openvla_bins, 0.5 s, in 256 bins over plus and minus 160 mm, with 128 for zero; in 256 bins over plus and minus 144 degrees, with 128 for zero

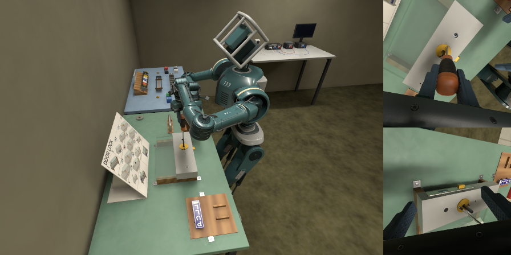R 26 -40 1261, 8 99 7, 41 4 -91, 110. L -50 -43 1111, 1 80 59, 86 -31 40, 28. Base. Camera 887, -1 -81 -59

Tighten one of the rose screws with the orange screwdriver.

128 128 128 128 128 128 255 127 124 125 128 123 124 0 128 128 128
